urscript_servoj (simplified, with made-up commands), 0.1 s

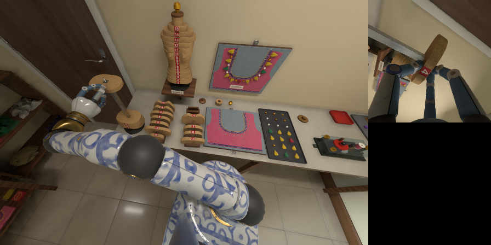R joints -91 52 5 61 -96 85 112, 269 647 377, 98 20 -1, 1 1 100, 11, tips 0 -23 146, 1 7 145, -9 7 142. Torso joints 493. Base. Camera 5 174 743, 50 18 -84, 33 -94 0
servoj([-1.5875, 0.9011, 0.0880, 1.0729, -1.6707, 1.4763, 1.9634])
rq_move(235)
set_thumb([0.000, -0.023, 0.146])
set_index([0.001, 0.007, 0.145])
set_middle([-0.009, 0.007, 0.142])
set_torso([0.493])
set_base([0.000, 0.000, 0.0000])

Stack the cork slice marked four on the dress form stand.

servoj([-1.5877, 0.9013, 0.0880, 1.0743, -1.6704, 1.4768, 1.9648])
rq_move(236)
set_thumb([0.000, 0.003, 0.133])
set_index([-0.021, -0.013, 0.122])
set_middle([0.011, -0.006, 0.127])
set_base([0.000, 0.000, -0.0001])
